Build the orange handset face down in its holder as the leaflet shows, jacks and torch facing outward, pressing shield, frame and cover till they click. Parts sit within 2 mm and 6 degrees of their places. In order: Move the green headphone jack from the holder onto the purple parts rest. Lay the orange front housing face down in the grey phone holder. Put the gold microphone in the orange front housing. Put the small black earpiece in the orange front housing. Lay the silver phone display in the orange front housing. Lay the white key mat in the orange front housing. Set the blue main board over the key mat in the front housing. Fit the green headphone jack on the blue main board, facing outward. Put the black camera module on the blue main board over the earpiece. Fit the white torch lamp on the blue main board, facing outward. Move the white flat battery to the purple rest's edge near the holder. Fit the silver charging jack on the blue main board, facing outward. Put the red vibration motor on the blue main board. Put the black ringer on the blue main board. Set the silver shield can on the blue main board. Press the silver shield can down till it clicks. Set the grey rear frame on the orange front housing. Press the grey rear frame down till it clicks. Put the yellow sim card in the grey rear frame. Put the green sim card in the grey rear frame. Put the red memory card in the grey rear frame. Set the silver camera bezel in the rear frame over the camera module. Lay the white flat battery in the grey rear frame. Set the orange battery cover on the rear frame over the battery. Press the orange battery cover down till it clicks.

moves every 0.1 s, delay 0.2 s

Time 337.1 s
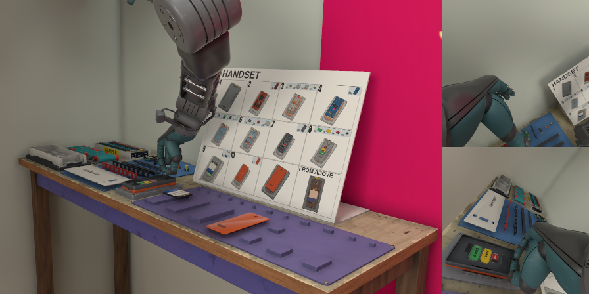C510 R465565523493600500451497587000t518535606i519556608m507545563r490543556e489479422 L453462549499600500429499430096t515512623i521394624m504394625r487393622e394409612

Rt500503499m500499502r500499502
Rm500499503r500499503
R500501500m500499503
R501503501499500501500m500500502r500499502
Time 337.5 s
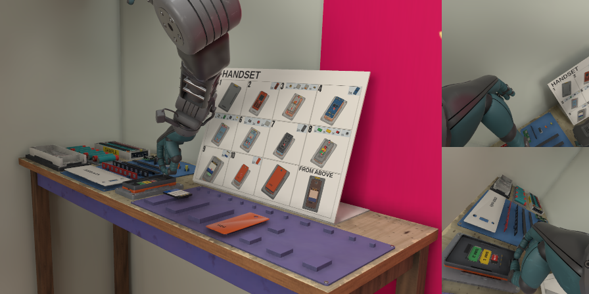C510 R465565523493600500451497587000t518536607i518556608m507544564r490542557e489480422 L453462549499600500428499430096t515512623i521394624m504394625r487393622e394409612

R501505502499500503500
R501504501499500502500
R500503500
hold
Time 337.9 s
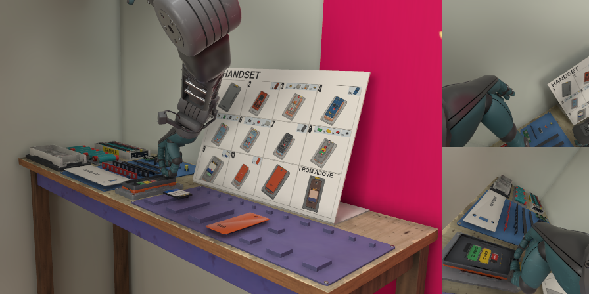C510 R465566524491600499451496587000t518536607i518556608m507544566r490541560e489480423 L453462549499600500428499430096t515512623i521394624m504394625r487393622e394409612

hold
hold
R501500500
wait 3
R500500500500499501500t500502499i500498499m500500501
Rt500501500i500499500
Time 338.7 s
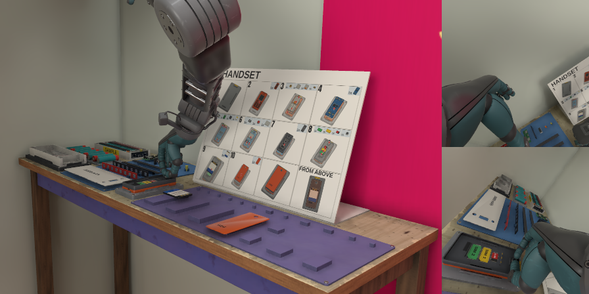C510 R465567524491600499451497587000t518536607i518556608m507544567r490541560e489481424 L453462549499600500428499430096t515512623i521394624m504394625r487393622e394409612

R500500500500500500500t500499500i500501500m500500499
Rt500496500i500503500m500500499
Ri500504500
Rt500498500i499504500m500500502r500500501
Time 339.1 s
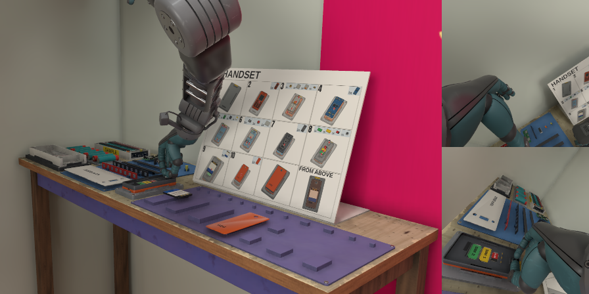C510 R465567524491600499451496587000t518535607i518557608m507544567r490541560e489481424 L453462549499600500428499430096t515512623i521394624m504394625r487393622e394409612

Rm500499505r500499503
R500498500t500501500m500500506r500499505
R501495500m500500505
R504489502r500500503
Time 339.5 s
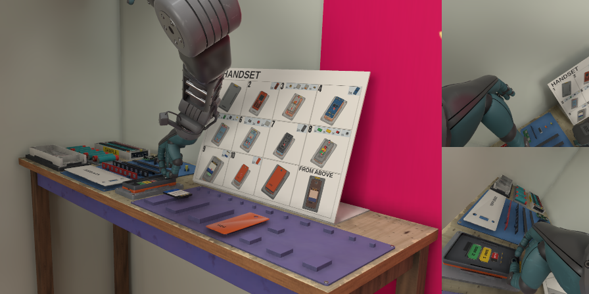C510 R465567524491600499451496587004t518533607i518561608m507543570r490541562e489481424 L453462549499600500428499430096t515512623i521394624m504394625r487393622e394409612

R507486504m499500502
R506489504
Ri500499499
hold
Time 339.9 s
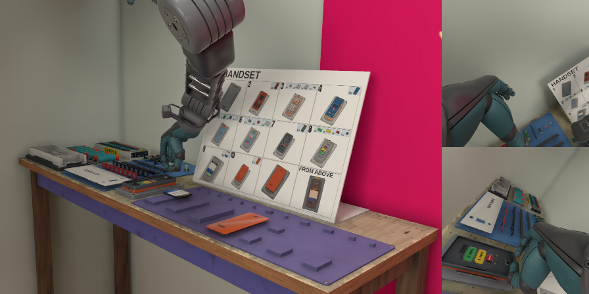C510 R467562525491600499451496587004t518533607i518561609m506544574r490540565e490479424 L453462549499600500428499430096t515512623i521394624m504394625r487393622e394409612

hold
R501498494500509499500t499488500i499512500
R503496487499518498500t499487501i499514500
R504496481498524498500t499489500i499511500
R504499481498527498500
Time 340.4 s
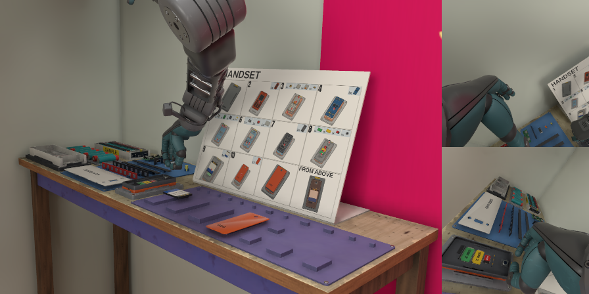C510 R468562524491600499455497589007t517531607i518563608m506544574r490540566e490478422 L453462549499600500428499430096t515512623i521394624m504394625r487393622e394409612

R504501481499528498500t500498499
R504502480499529498500e460507471
R504503480499529497500
R504505480499529497500
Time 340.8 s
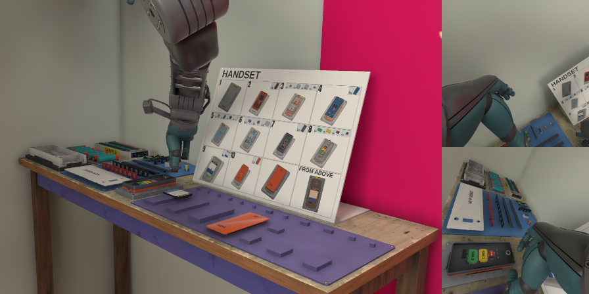C510 R469561517494600500490500600024t517520607i517574608m506544574r490540566e483477410 L453462549499600500428499430096t515512623i521394624m504394625r487393622e394409612

R504505481500529497500
R505506480500529497500
R504507480499529498500
R504509480499529498500
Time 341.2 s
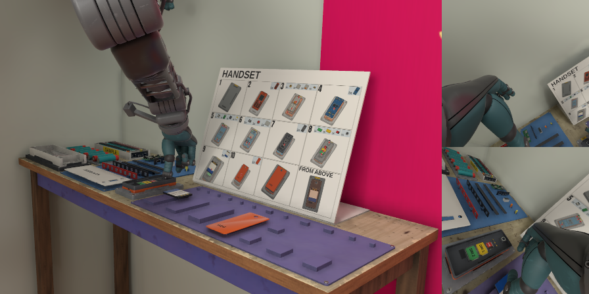C510 R472562509497600501531500595024t517520606i517574608m506544574r490540566e462481400 L453462549499600500428499430096t515512623i521394624m504394625r487393622e394409612

R503509484500525498500
R501510487500518498500
R501506493500510499500
hold
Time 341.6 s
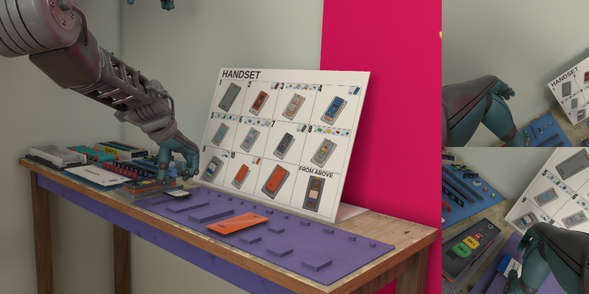C510 R474565501500600502566499575024t517520606i517574608m506544574r490540566e436484399 L453462549499600500428499430096t515512623i521394624m504394625r487393622e394409612

R501500501
hold
hold
hold
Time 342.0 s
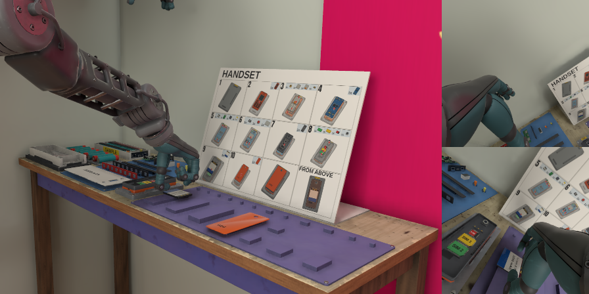C510 R475567499501600502572498569024t517520606i517574608m506544574r490540566e429485401 L453462549499600500429499430096t515512623i521394624m504394625r487393622e394409612

R500504500
R500508500
R499509500
R500507500
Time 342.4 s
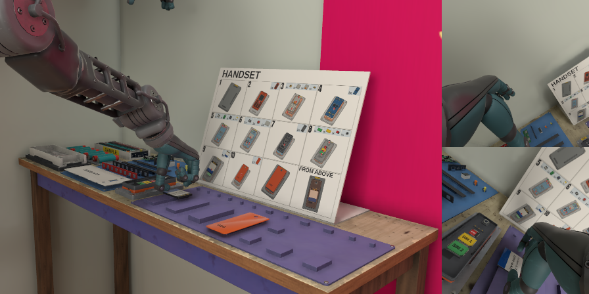C510 R475568499501600502572498569024t517520606i517574608m506544574r490540566e429485401 L453462549499600500428499430096t515512623i521394624m504394625r487393622e394409612

R500504500
hold
hold
hold
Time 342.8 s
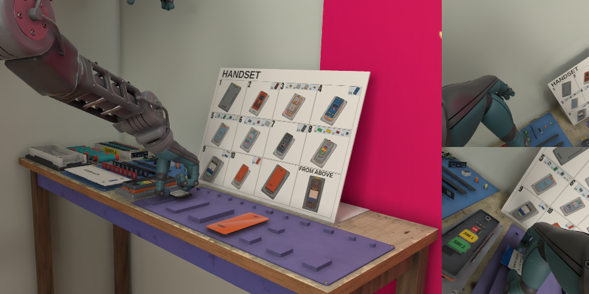C510 R475570499501600502572498569024t517520606i517574608m506544574r490540566e429486402 L453462549499600500428499430096t515512623i521394624m504394625r487393622e394409612

Rt500504500i500495500
hold
Ri500495500
Rt500500499i501498499
Rt500503499i501496498m500500498r500500499
Rt500506498i501493497m501500497r500500497
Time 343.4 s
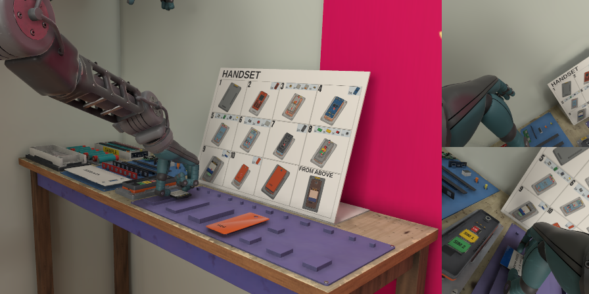C510 R475570499501600502572498569021t517521607i517571608m506544574r490540566e429486402 L453462549499600500428499430096t515512623i521394624m504394625r487393622e394409612

Rt500508498i501493497
Rt500509498i501491497m500500497r500500497
R500499500m500500497r500500497
R500497500m500500497
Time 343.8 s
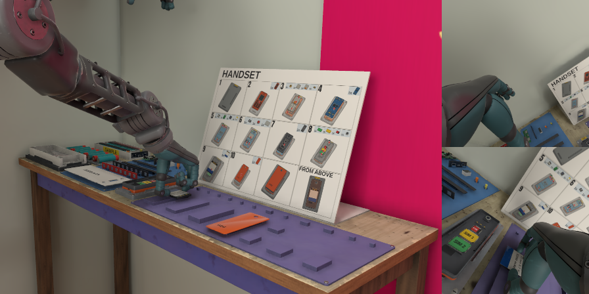C510 R475570499501600502572498569021t517521607i517571608m506544571r490540563e429486402 L453462549499600500428499430096t515512623i521394624m504394625r487393622e394409612

R501492500m500500497r500501497
R501486500
R500486501t501509497m500500497r500501497
hold
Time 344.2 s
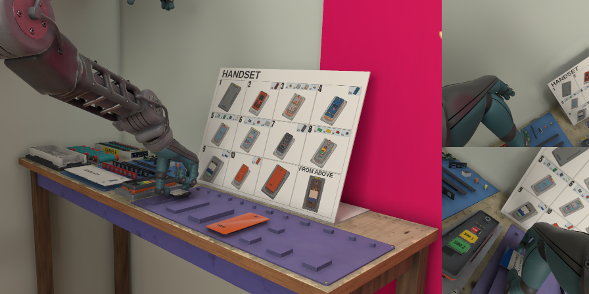C510 R475569499501600502572498569021t516521607i517571608m506544568r490541560e429486401 L453462549499600500428499430096t515512623i521394624m504394625r487393622e394409612

Rm500500497r500501498
R500500500
hold
R498498501499495500500m500501499r500501499
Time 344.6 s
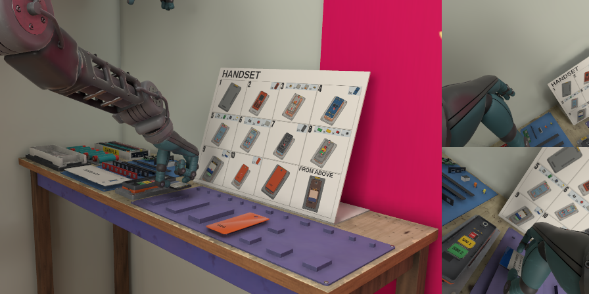C510 R475565499501600502572498569021t517521607i517571608m506544564r490542557e429485400 L453462549499600500428499430096t515512623i521394624m504394625r487393622e394409612

R495495504499487500500
R493493507499479500500
R490494510499473501500
R488496510499471501500
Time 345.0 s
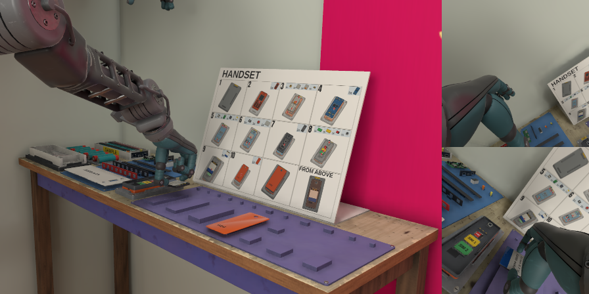C510 R473564500501600501563499578022t517521607i517571608m506545563r490543556e433484399 L453462549499600500428499430096t515512623i521394624m504394625r487393622e394409612

R488497509500470501500
R488498509500470502500
R489499510499470502500
R489499510499470502500
